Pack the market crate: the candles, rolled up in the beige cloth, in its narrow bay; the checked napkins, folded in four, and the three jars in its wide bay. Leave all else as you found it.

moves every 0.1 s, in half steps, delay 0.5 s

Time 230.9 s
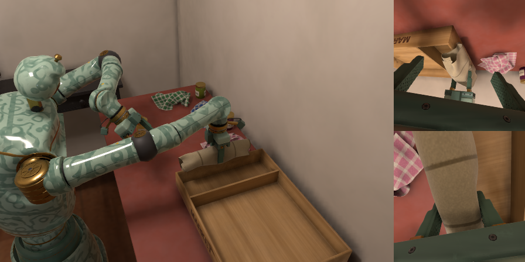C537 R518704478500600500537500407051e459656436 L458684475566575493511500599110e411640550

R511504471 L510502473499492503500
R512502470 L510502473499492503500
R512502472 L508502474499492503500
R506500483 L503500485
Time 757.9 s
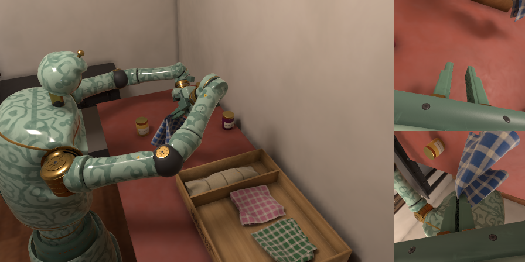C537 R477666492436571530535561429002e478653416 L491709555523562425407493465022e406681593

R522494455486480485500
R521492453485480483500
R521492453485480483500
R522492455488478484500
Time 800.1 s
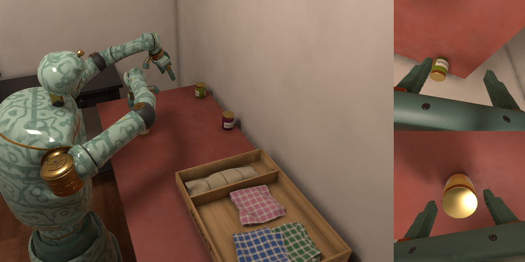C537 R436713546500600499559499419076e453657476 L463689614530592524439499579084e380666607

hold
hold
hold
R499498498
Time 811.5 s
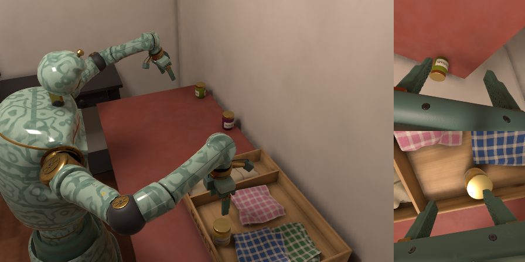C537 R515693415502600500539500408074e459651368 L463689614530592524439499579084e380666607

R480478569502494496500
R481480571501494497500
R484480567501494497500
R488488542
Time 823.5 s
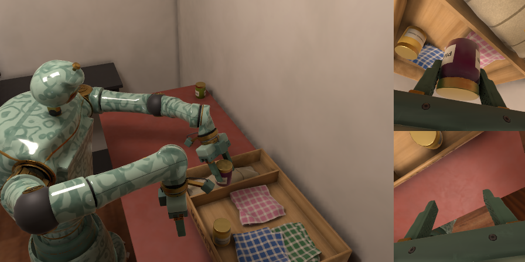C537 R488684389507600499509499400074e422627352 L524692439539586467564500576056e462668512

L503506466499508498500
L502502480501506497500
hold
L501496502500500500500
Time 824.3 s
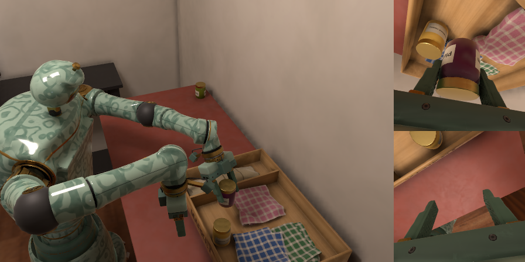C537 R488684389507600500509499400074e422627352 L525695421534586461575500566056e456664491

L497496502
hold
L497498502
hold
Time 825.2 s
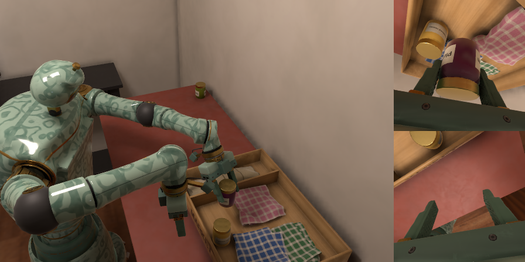C537 R488684389507600500509499400074e422627352 L525695421534586461575500566056e456664492

L466514522500512500500
L465514520500512500500e514524552
L465512520498514501500
L468514521499514503500
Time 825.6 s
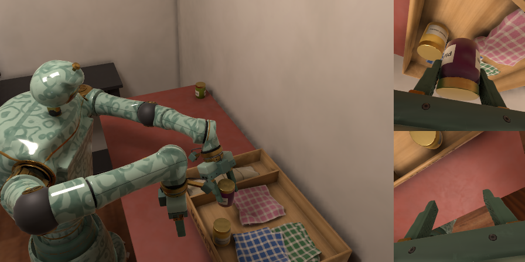C537 R488684389507600500509499400074e422627352 L523695422533586461576500565056e457665494

L470512520501512502500
L479506512
L490500503500502500500
L497498499
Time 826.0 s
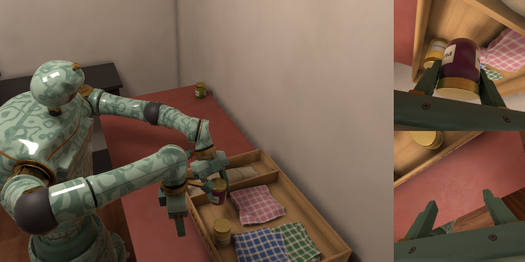C537 R488684389507600500509499400074e422627352 L516699427530585458582500557056e461673508

hold
L498500501
L497514499
L496530498
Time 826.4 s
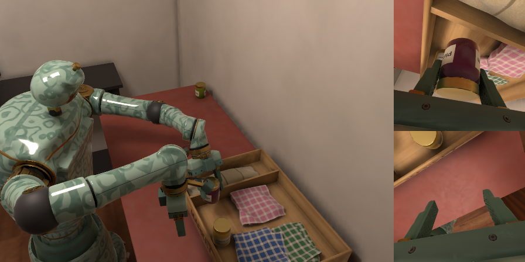C537 R488684389507600500509499400074e422627352 L512701429527586456585500553056e462676512

L498540497
L499540498
L497534499
L497528499
L497522499
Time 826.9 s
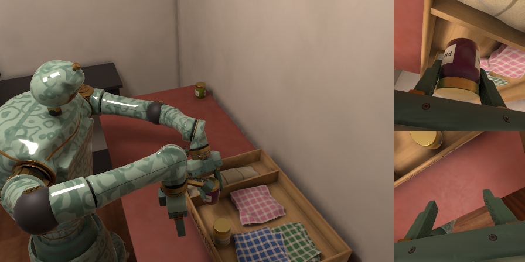C537 R488684389507600500509499400074e422627352 L512704429527586456585500552056e461678512

L498522501
L498514501
L498508501
L498504501
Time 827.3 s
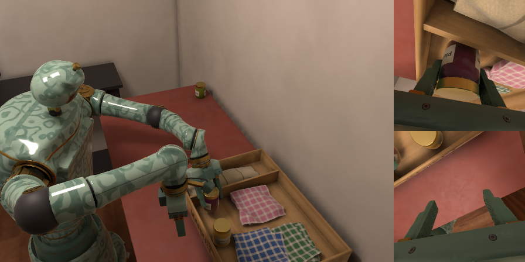C537 R488684389507600500509499400074e422627352 L512712429527586456585500552056e461683513

L498504501
hold
hold
hold
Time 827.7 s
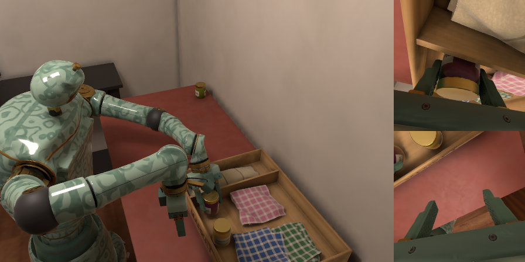C537 R488684389507600500509499400074e422627352 L512716429527586456585500552056e460685513

L498498501
L498500501
hold
hold
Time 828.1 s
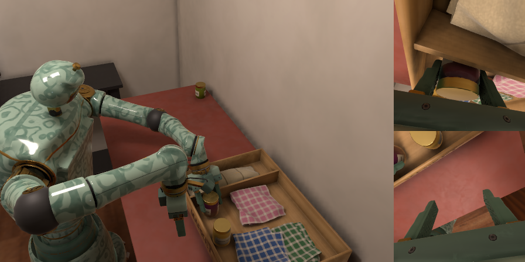C537 R488684389507600500509499400074e422627352 L512717429527586456585500552056e460685513

hold
L498498501
L500500500
hold
L497498499
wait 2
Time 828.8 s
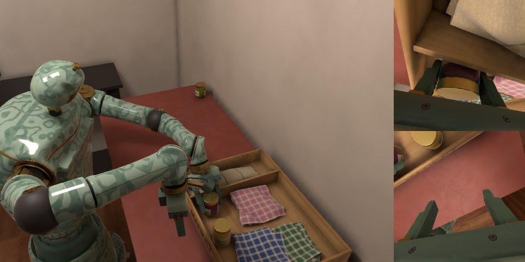C537 R488684389507600500509499400074e422627352 L512718429527586456585500552056e460686513

L498500501500500500510
hold
hold
hold
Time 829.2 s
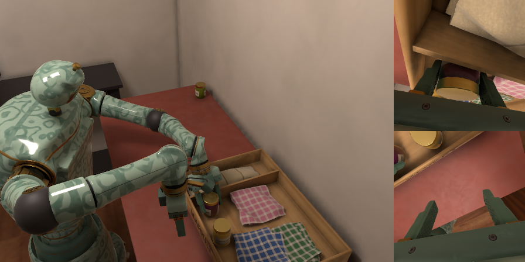C537 R488684389507600500509499400074e422627352 L512718429527586456585500553056e460686513

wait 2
L500480500
L500462500
L497452499
L496450500
L496434505
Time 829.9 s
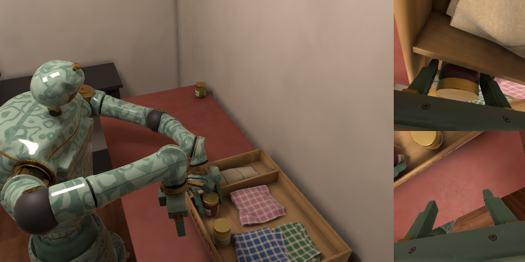C537 R488684389507600500509499400074e422627352 L512718429527586456585500552066e460686513

L496422509
L496442509
hold
hold
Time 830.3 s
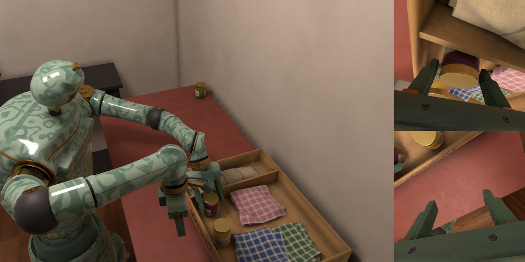C537 R488684389507600500509499400074e422627352 L512711429527586456585500553066e461681512

L500500500
hold
hold
L498490536500490500512
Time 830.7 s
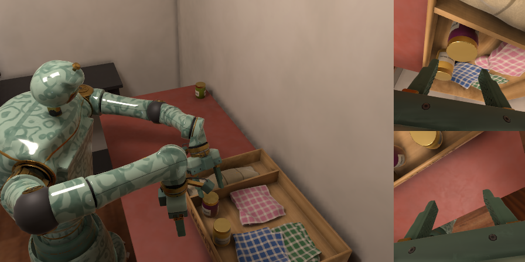C537 R488684389507600500509499400074e422627352 L511699430527586456585500552066e462675513

L498482573500478500500
L496476593500474500500
L496476593500474500500
L498478592500472500500
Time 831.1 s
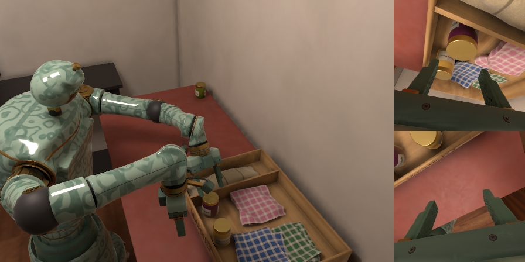C537 R488684389507600500509499400074e422627352 L512699430527586456585500553066e462675513

L498478592501472502500
L498478592501472502500
L498476592501474502500
L496478593501474502500
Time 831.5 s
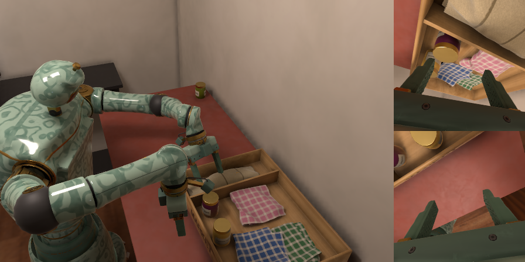C537 R488684390507600500509499400074e422627352 L511695446534585461575500566078e463674528

L496478593500472500500
L495486595500474500500
L493494599501476502500
L490498601501476502500
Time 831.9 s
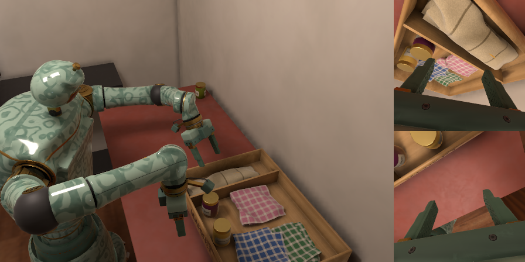C537 R488684389507600500509499400074e422627352 L511690465541586468561500579078e461671543

L490498601500476500500
L490498601500476500500
L490500601501476502500
L491500603501476502500
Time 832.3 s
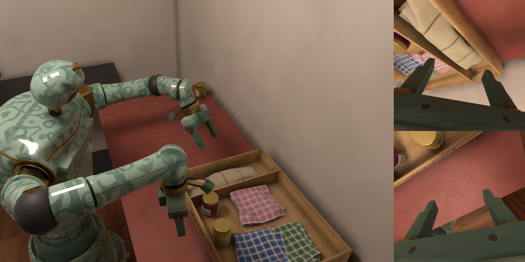C537 R488684389507600500509499400074e422627352 L511687484546585476545500589078e456668557

L491500600501476502500
L491500600501476502500
L490498598500476500500
L490498601500476500500
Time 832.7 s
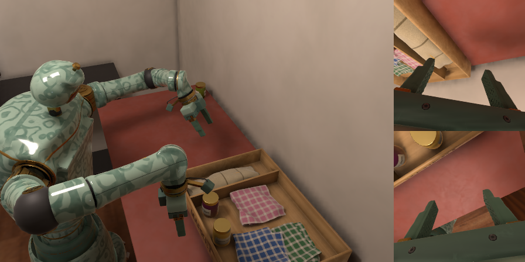C537 R488684389507600500509499400074e422627352 L509687505550585484530500596078e447667571

L490498601500476500500
L490500598503476501500
L490500598503476501500
L488504598500478500500
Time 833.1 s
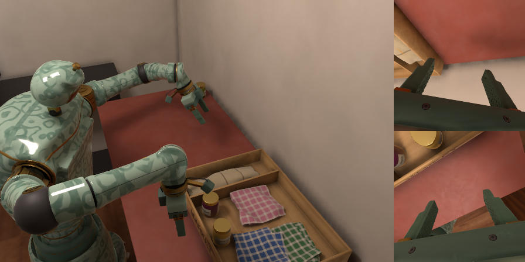C537 R488684389507600500509499400074e422627352 L507687526551586493513501599078e437667582

L486506599500480500500
L485508597500480500500
L486508594500480500500
L485508597500480500500
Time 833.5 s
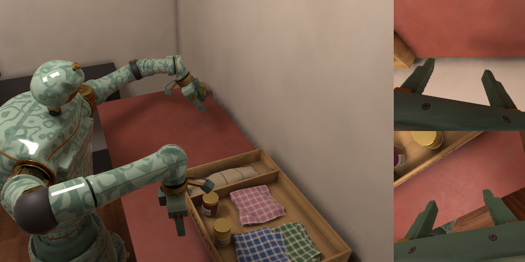C537 R488684389507600500509499400074e422627352 L506688546551586502496500600078e427667590

L483510598500482500500
L483510598502482499500
L484508595502480499500
L486508594500480500500
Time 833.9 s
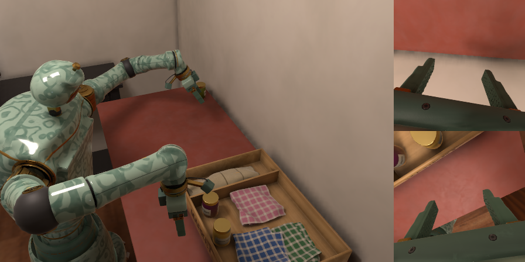C537 R488684389507600500509499400074e422627352 L503689567551586509481501598078e417668596

L484508595500480500500
L485508597501480502500
L485508592502480499500
L487516577502484499500
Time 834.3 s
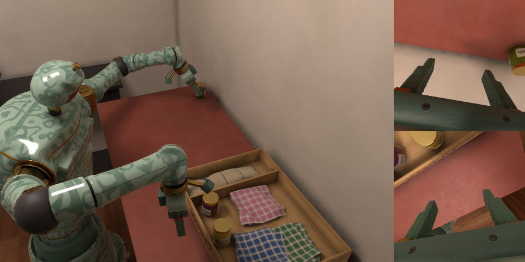C537 R488684389507600500509499400074e422627352 L500691587549586516468500595078e408668599

L492522562502488499500
L496524553500490500500
L495524551500490500500
L494524550500490500500
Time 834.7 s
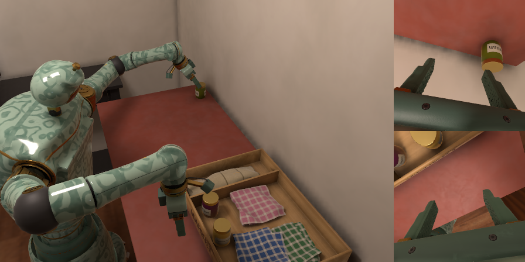C537 R488684389507600500509499400074e422627352 L497693606546586523455500589078e403668600

L495522547502492499500
L497514530502494499500
hold
L498498501
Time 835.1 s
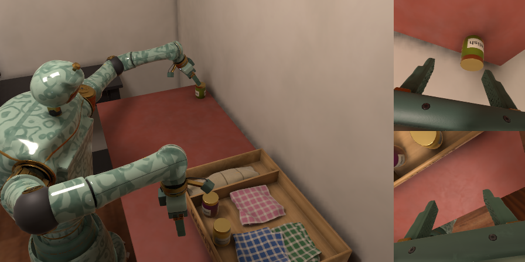C537 R488684389507600500509499400074e422627352 L496698619544586526448500586078e402668601

hold
hold
hold
hold
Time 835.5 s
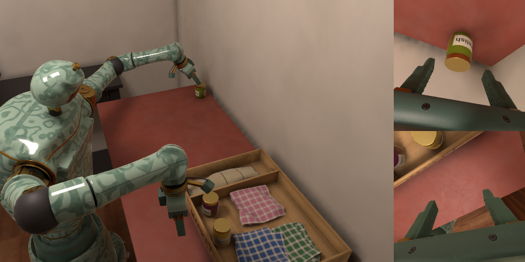C537 R488684390507600500509499400074e422627352 L496702625543586528445500583078e402668601

L502500499
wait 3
L506510503
L514522508
L518530510
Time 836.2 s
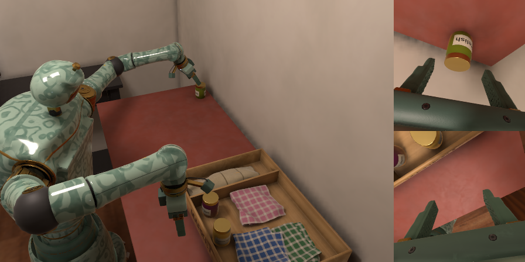C537 R488684389507600500509499400074e422627352 L496702625543586529445500583078e402669601

L519530512
L518528510
L518530510
L515528510
L512526509
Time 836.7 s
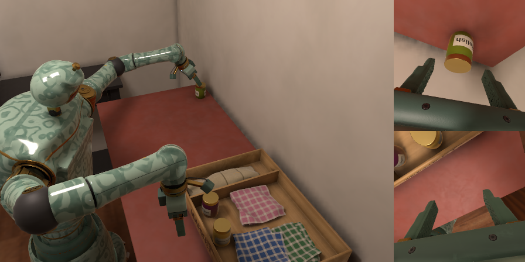C537 R488684389507600500509499400074e422627352 L498705626543586529445500583078e404670600

L510524508500500500500
L510524508
L511524507
L511524507
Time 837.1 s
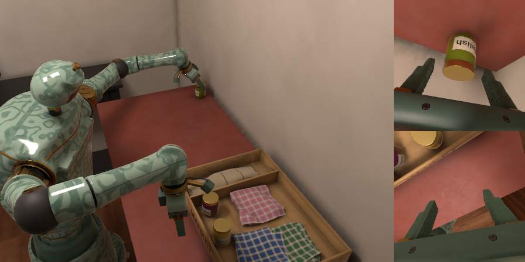C537 R488684389507600500509499400074e422627352 L502711629543586529445500583078e408672599

L506514503
L499504503
hold
hold
